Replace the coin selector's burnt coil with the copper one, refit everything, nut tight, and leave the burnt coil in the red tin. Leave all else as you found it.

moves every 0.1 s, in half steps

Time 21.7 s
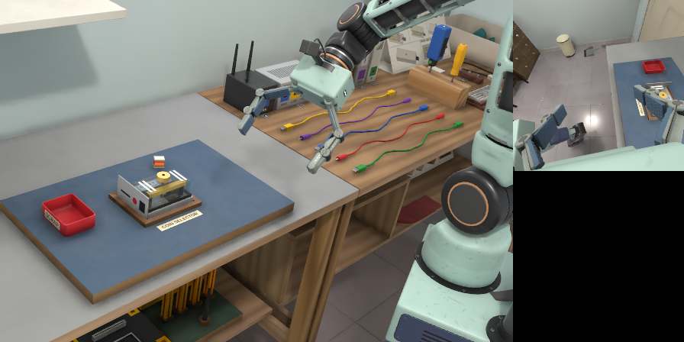C530 R530628491453567443419493559138e611533474

hold
R500502500
R495506504502498495500
R490514512505494485500
R481522522511492477500
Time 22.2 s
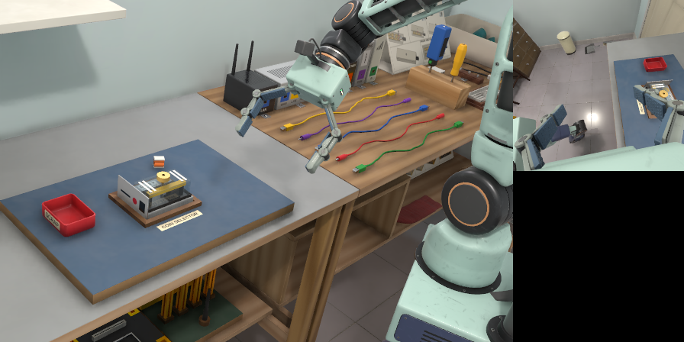C530 R530629492458571443418497557138e609534476

R470532533515492471500
R457538540522492466500
R443542547530492465500e422522531
R428542553537494467500e410528523
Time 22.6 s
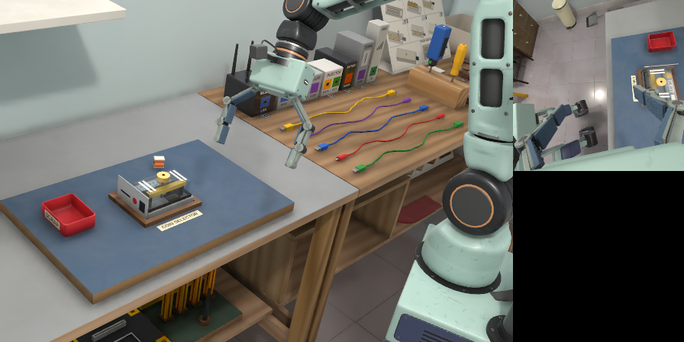C530 R521637500481586453415510552138e595537485

R416540551541496472500e409532515
R407534548542500480500
R401526539543502488500
R404520530540502493500
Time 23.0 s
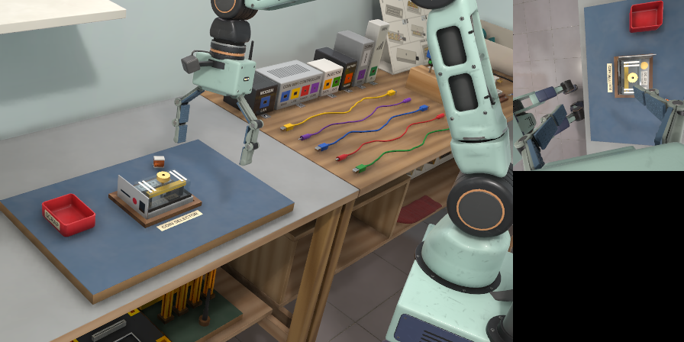C530 R501645511499598480416510553138e575545487

R419514518533502498500
R438508512526502501500e463520488
R462502506516502503500
hold
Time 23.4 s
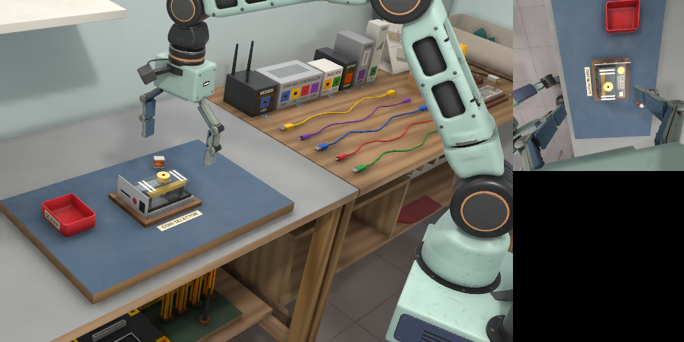C530 R488647514501600499417501556138e565551485

R498500501
hold
hold
R500500500500540500460
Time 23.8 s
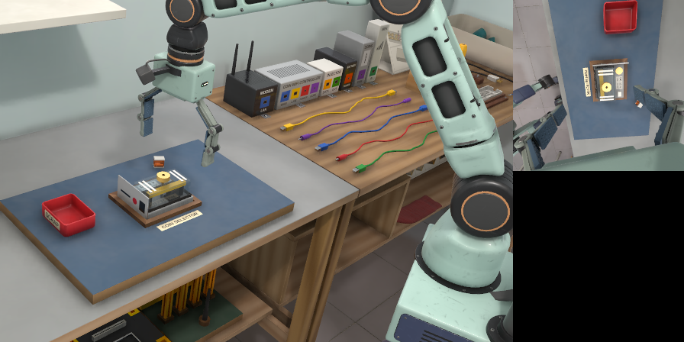C530 R487647514500600500417500556138e566550485

R500502500501580502460
R499502498501594502460
R502502499500596500460
R500502500500596500460
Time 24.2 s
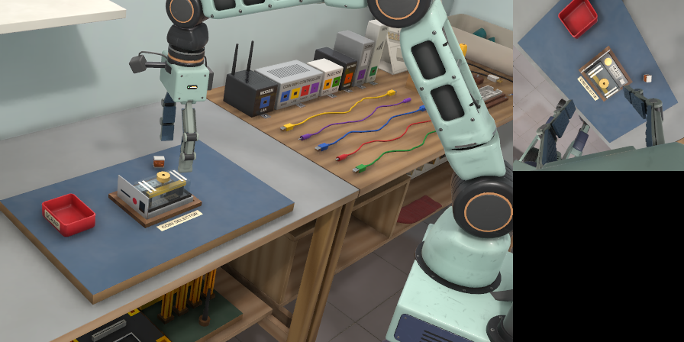C530 R487648514500600500469500595099e564551481

R496506501500590500460
R479526512501554502460
R461548521501518502473
R470550516
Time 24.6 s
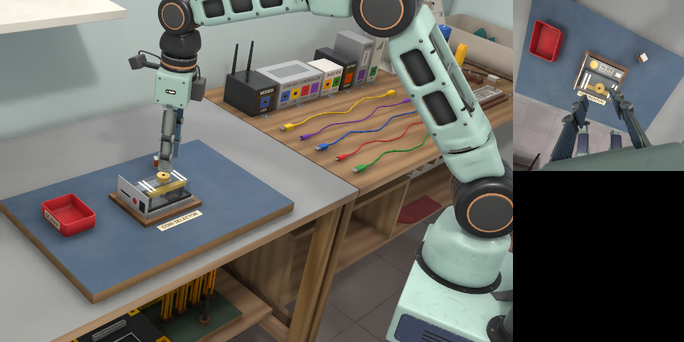C530 R483653516500600500512500599043e558555480

R489536504
R500522500
R500518500
R500512500
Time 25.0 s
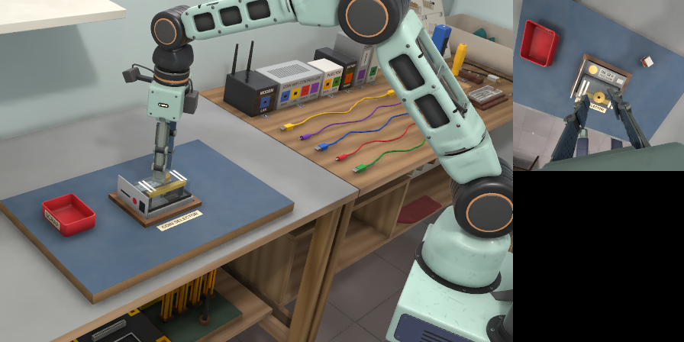C530 R481659517500600500511500599043e555558481

hold
hold
hold
hold
R502506499
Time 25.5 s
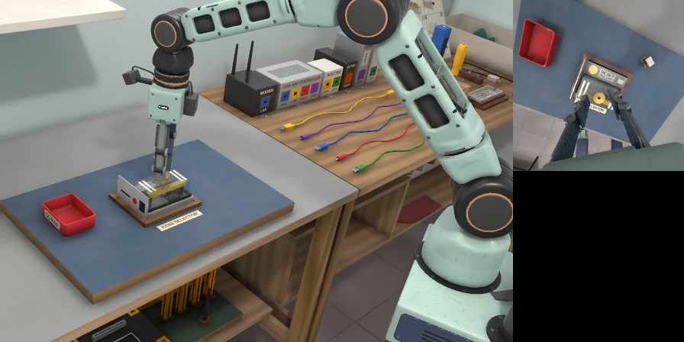C530 R482660517500600500511500599043e555558481

R503510501500500500460
R503508501500500500460
R501502502500500500460
R500500500500500500467
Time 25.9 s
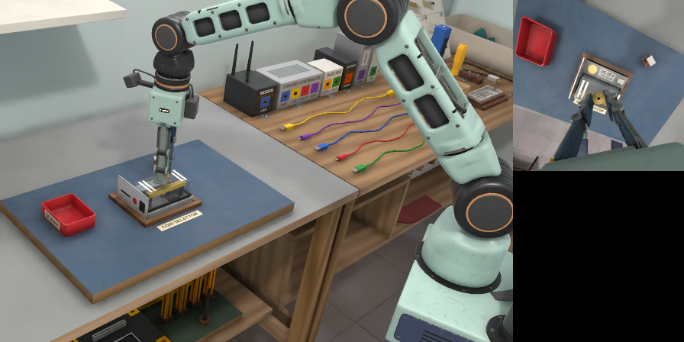C530 R482661517500600500511500599026e555558481

hold
hold
hold
hold
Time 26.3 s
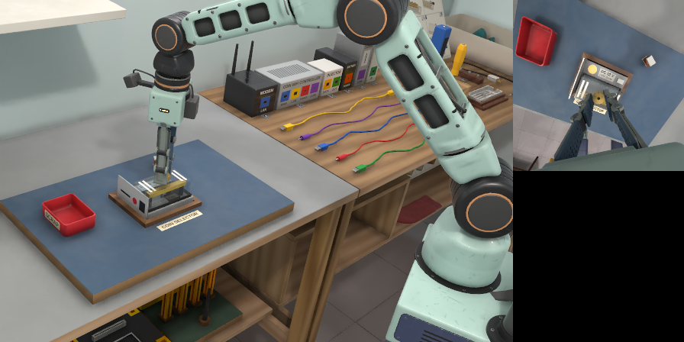C530 R482661517500600500511500599025e555558481

R500500500499454498500
R498500501499408498500
R498500501499392498500
R498500501500392500500
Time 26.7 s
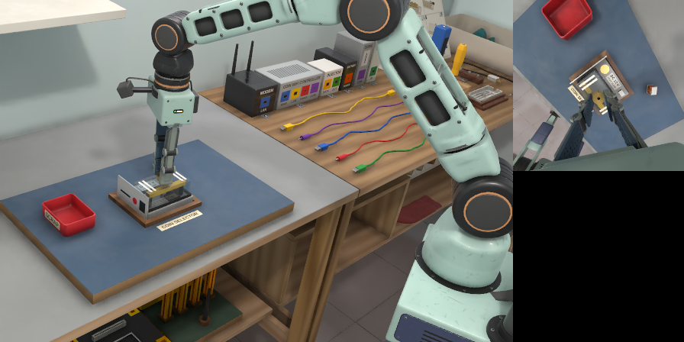C530 R482661517500600500449500586025e556558484

R498500501500392500500e512498532
R499500498499390498500
R497500499499390498500
R497500499499390498500
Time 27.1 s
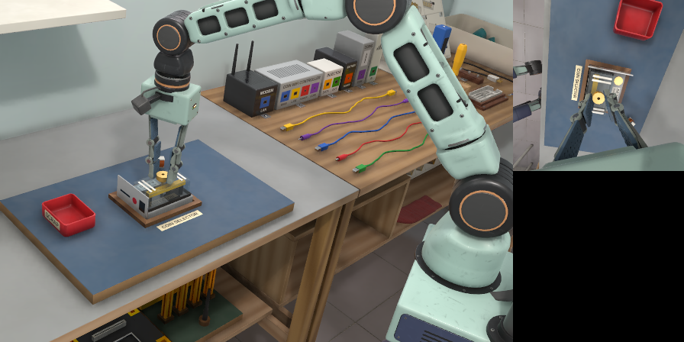C530 R482661517500600500402500521025e559557491

R497502499500392500500
R497502499500392500500
R497502499501392497500
R497502499500392500500
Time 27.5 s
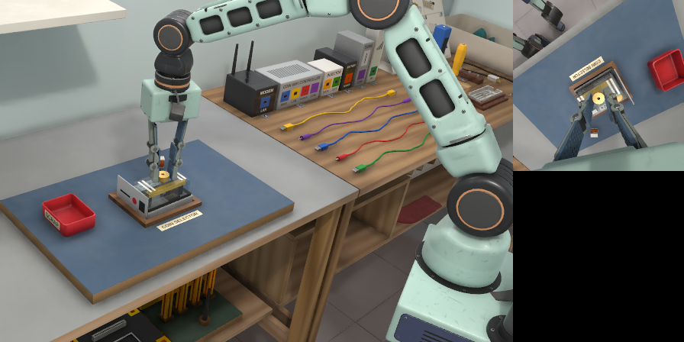C530 R482661517500600500418500443025e561558496

R497502499500390500500
R496502500500390500500e508510531
R496502500502390499500
R496504500500390500500
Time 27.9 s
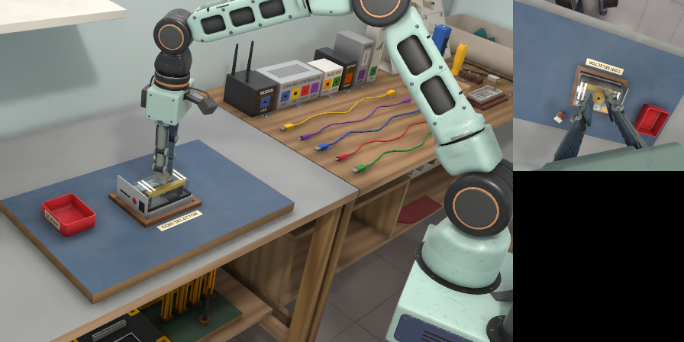C530 R482661517501600499477500403025e562560502

R497504497501392502500
R497504497501390502500
R497504497503390501500
R497504497503390501500
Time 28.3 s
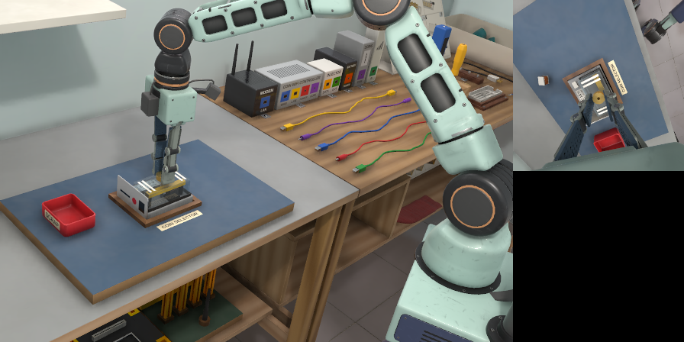C530 R482661517501600499564499423025e564562507

R497504497501390502500e509512531
R497504497501390502500
R497504497501390502500
R496504495501392502500
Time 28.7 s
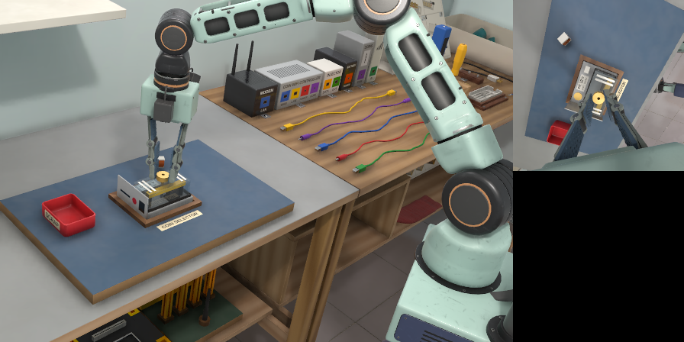C530 R482661518501600500600499495025e565565513

R496502495501392502500
R496504495501390502500
R496504495500390500500e508522531
R497504497498390501500
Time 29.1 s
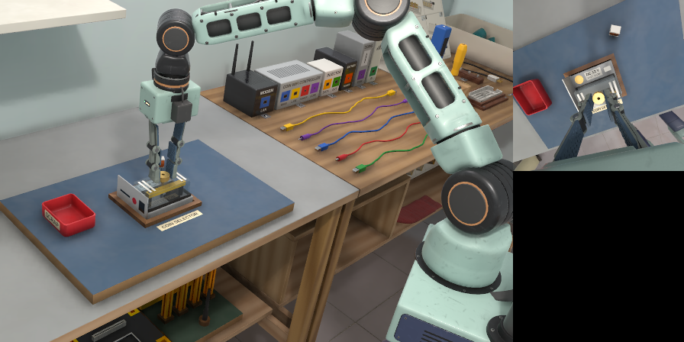C530 R482661518501600501578499563025e566568519

R497504497498392501500
R497504497500398500500
R497504497500436500500
hold
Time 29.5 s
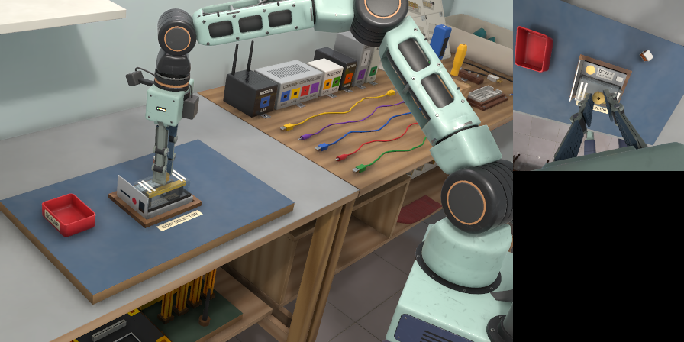C530 R482661518500600500520500598025e567572524

R497504497500496500500
hold
hold
R497504497500496500510
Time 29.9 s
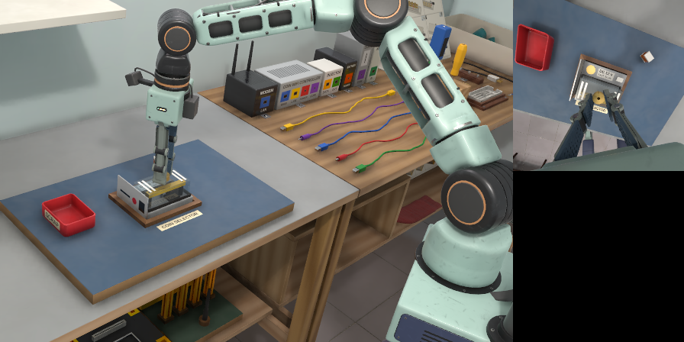C530 R482661517500600500519500598026e567572524

R497504497500498500500
R499502498500540500500
R503498501498586501500
R503498501498606501500e499480481
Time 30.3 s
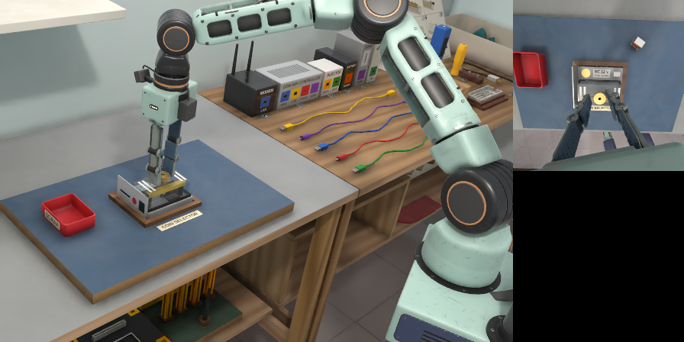C530 R482661517500600500556500583035e567570522

R503498501500610500500
R501498502500610500500
R500498500500610500500
R500500500500608500500
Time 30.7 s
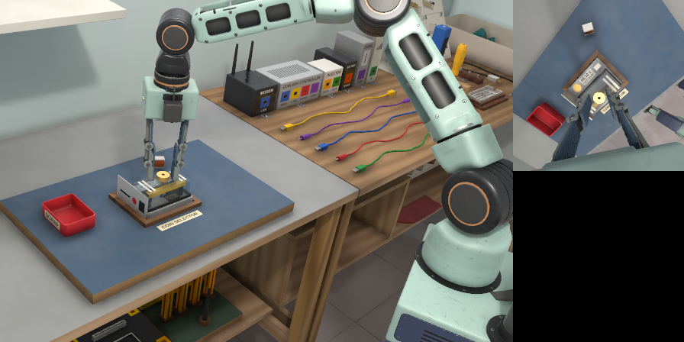C530 R482661517500600500597500524035e566566516

R500500500500608500500
R502500499500610500500e496488478
R500500500501610502500
R500500500500610500500
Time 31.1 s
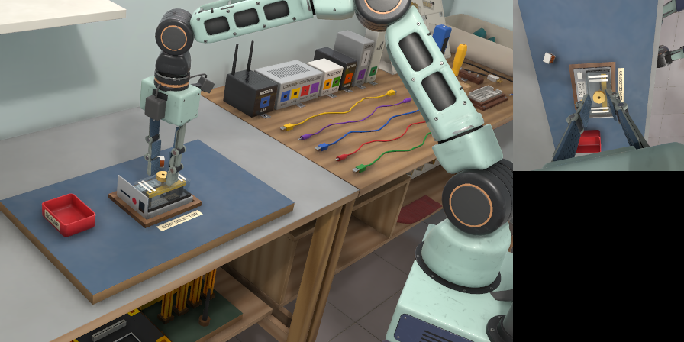C530 R482661517500600500578500437035e565563511

R499500498498610501500
R500500500499610503500
R502500499500610500500
R500500500500610500500
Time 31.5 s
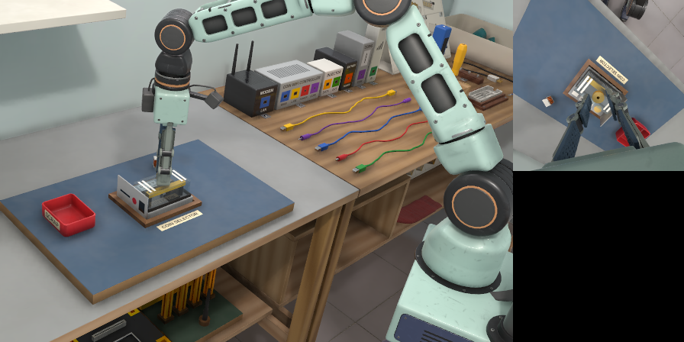C530 R482661517500600500516500401035e563560504

R498500501500610500500
R500500500500608500500
R500500500500608500500e495496481
R500500500501610502500
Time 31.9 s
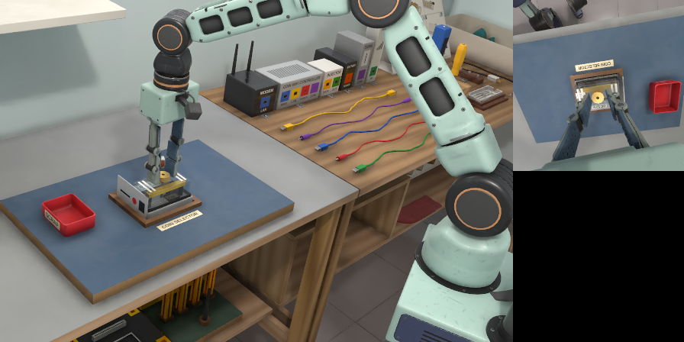C530 R482661517500600500430500429035e561559499

R500500500501610502500
R500500500498610501500
R500500500498610501500
R501500502500608500500
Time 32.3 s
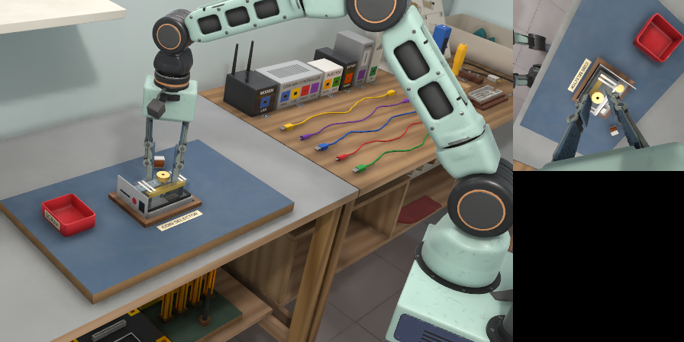C530 R482661517500600499400500504035e560558493

R500500500501610502500
R500500500501610502500
R500500500500610500500
R500500500500610500500
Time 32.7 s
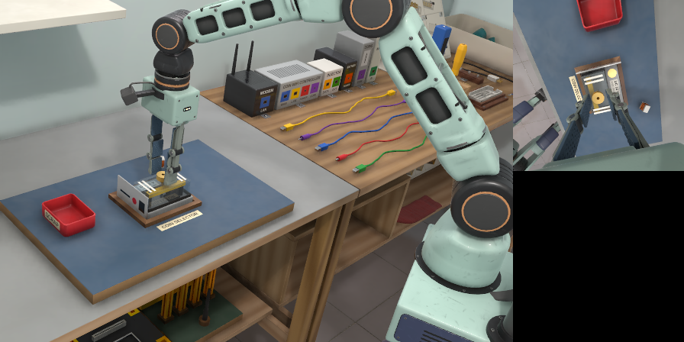C530 R482661517500600500435500576035e557558487

R500500500500610500500e493502481
R502500499500610500500
R501500502501600502465
R500502500501556502500
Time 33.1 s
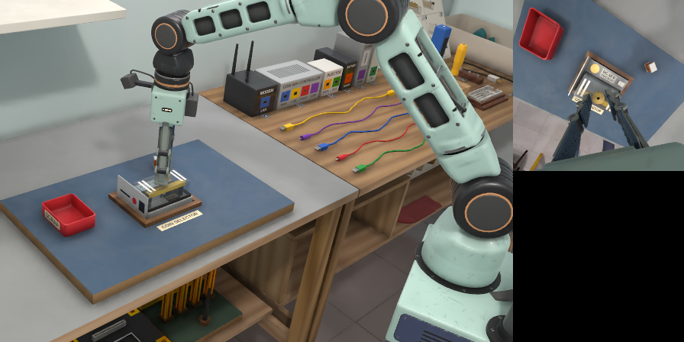C530 R482661517500600500505500600031e556558482

R500500500500504500500
R500500500499450498500
R500500500499412498500
R500500500500394500500
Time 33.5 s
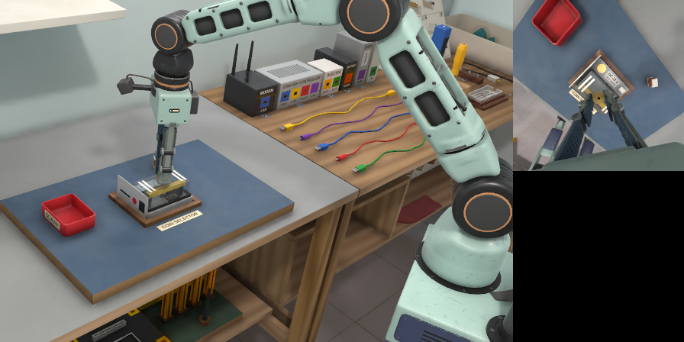C530 R482661517500600500463500593025e556558484

R500500500500392500500
R500500500500392500500
R498500501500392500500
R498500501501392497500
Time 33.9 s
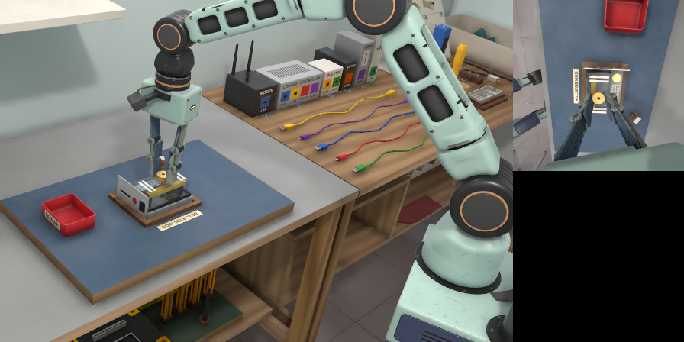C530 R482661517500600500406500535025e559557489

R498500501501392497500
R498500501500392500500e509504531
R498502501500390500500
R497502499499392498500
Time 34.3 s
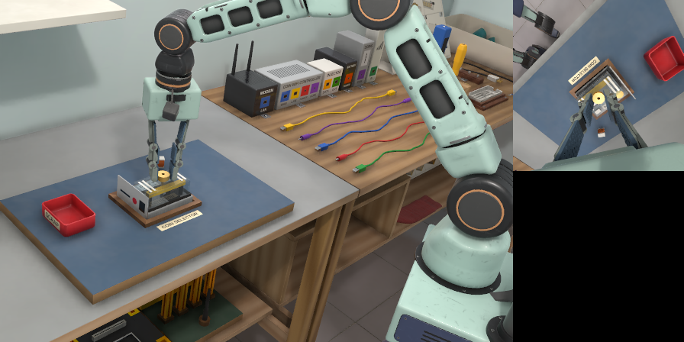C530 R482661517499600500410499456025e561558495

R497502499501392497500
R497502499502392499500
R497502499500392500500
R497502499500390500500
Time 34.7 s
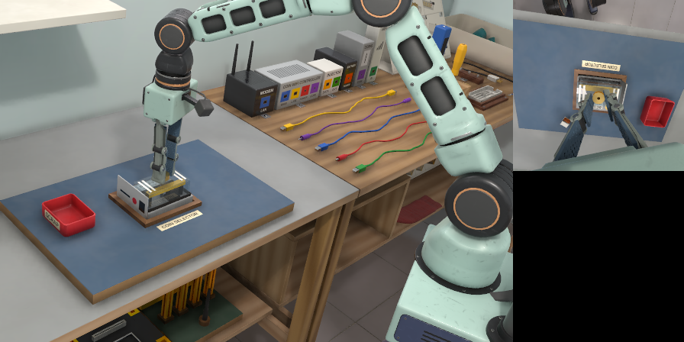C530 R482661517500600499471499404025e562559500

R497502499502392499500e506510532
R497502499502392499500
R497504499500392500500
R497504499501392502500
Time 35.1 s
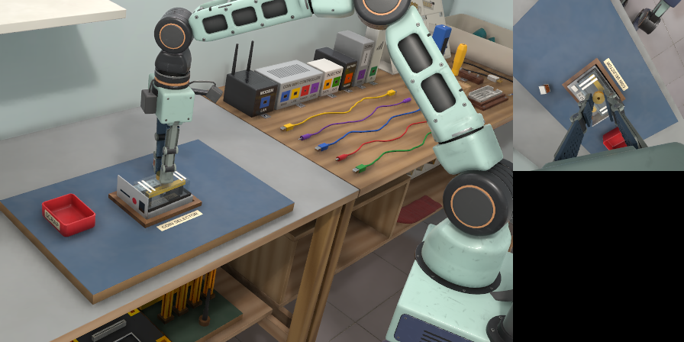C530 R482661517501600499550499414025e564561507

R497504499503392501500
R497502499503392501500
R497502497501392502500
R497502497501392502500
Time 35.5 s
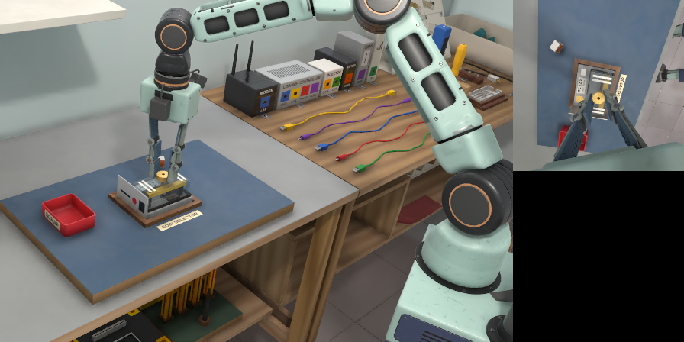C530 R483661518501600499595499468025e565564512

R497502499501392502500
R497502499501390502500e508518531
R497502499501392502500
R497502499500392500500
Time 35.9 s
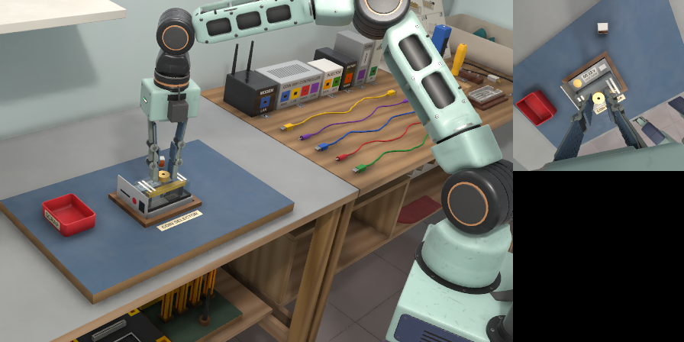C530 R482661518501600500583499556025e566567518

R497502499500390500500
R497502499500392500500
R497502499500400500500
R497502499500438500500
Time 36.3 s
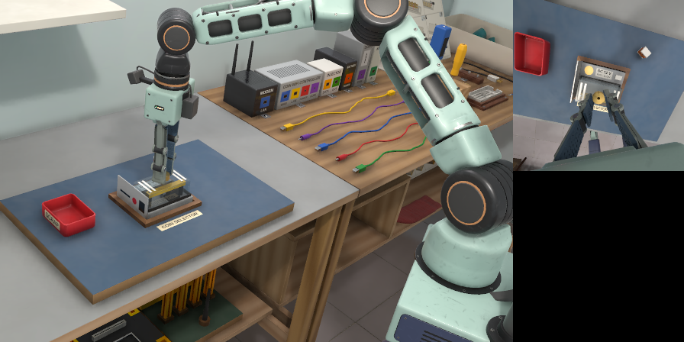C530 R482661518501600500522500597025e567571523

hold
R498502501500496500500
hold
hold
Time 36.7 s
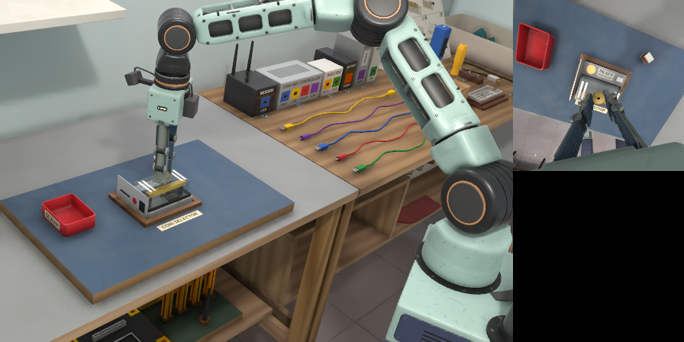C530 R482661518500600500518500598025e567572524

R497502499500496500510
R497502499500500500500
R499502498500540500500e501496497
R502500499500586500500
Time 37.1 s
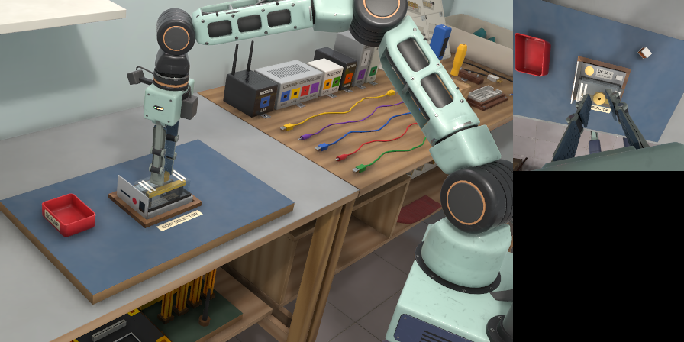C530 R482661517500600500536500593035e567572523

R503498501499606503500
R500498500499610503500
R500500500500610500500
R500500500500610500500
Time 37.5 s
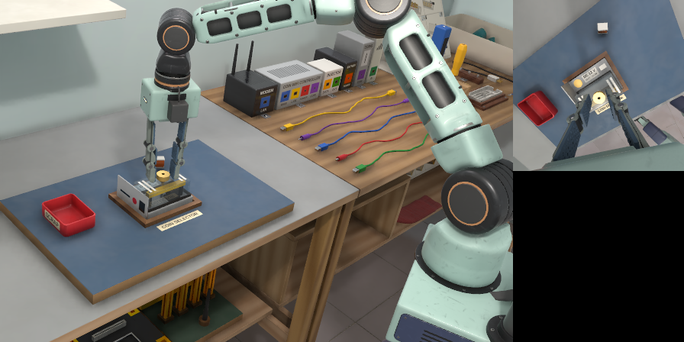C530 R482661518500600500593500536035e567567518

R500500500500610500500
R502500499498612501500e494488479
R499500498498610501500
R500500500500610500500
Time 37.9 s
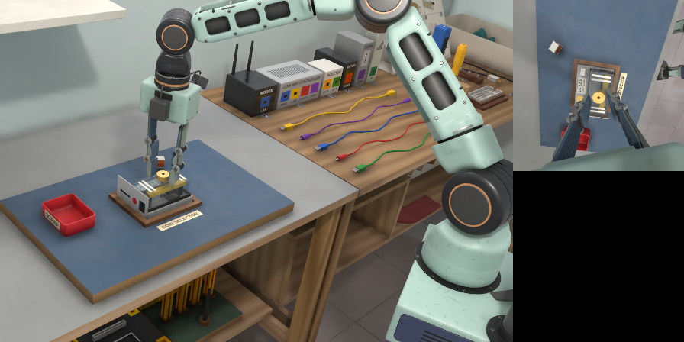C530 R482661517500600500589500455035e565564512

R500498500500610500500
R500500500500610500500
R500500500500610500500
R499500498500610500500
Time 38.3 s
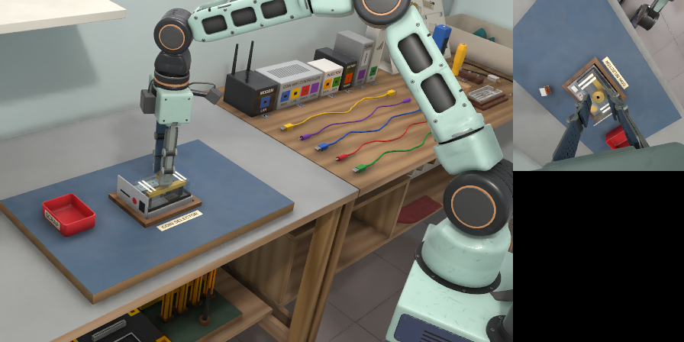C530 R482661517500600500536500407035e563561506

R500500500501608502500
R500500500501610502500e497492480
R500500500498610501500
R500500500498608501500
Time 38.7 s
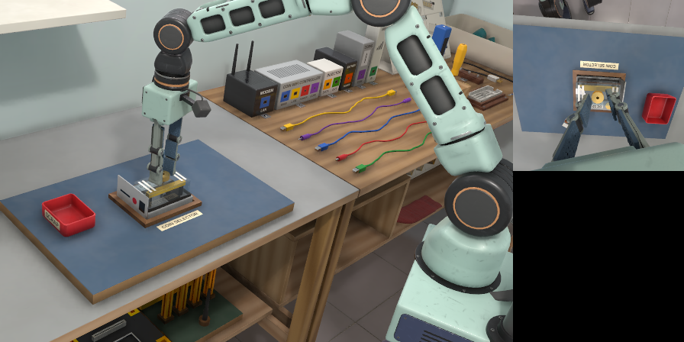C530 R482661517500600499447500415035e562559501

R500500500500610500500
R500500500500612500500
R501500502501610502500
R501500502501608502500
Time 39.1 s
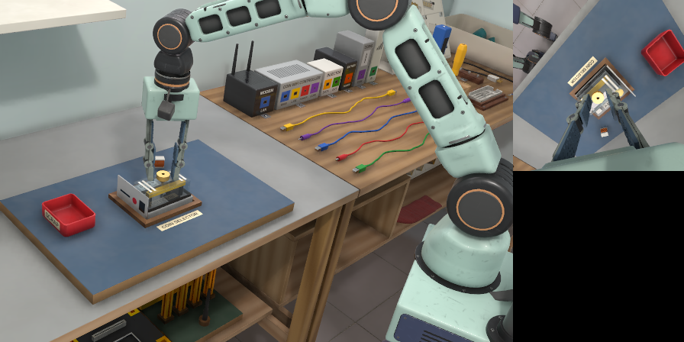C530 R482661517500600500402500483035e560558495

R500500500500610500500
R500500500500610500500
R500500500500610500500
R500500500501610502500
